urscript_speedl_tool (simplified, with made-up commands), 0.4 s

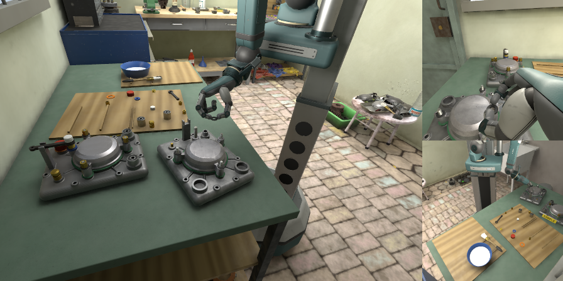R 26 328 544, 6 73 -68, -99 -3 -12, 6, tips 19 32 107, 19 60 109, 6 45 63. Base. Camera 1251, 3 59 81, 100 -6 0

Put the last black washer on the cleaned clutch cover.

speedl(in_tool([-0.032, -0.035, 0.060, 0.05, -0.01, -0.06]), a=5)
rq_move(255)
set_thumb([-0.002, -0.010, 0.005])
set_index([-0.004, 0.010, 0.005])
set_middle([0.000, 0.000, 0.003])
set_base([0.000, 0.000, 0.000])
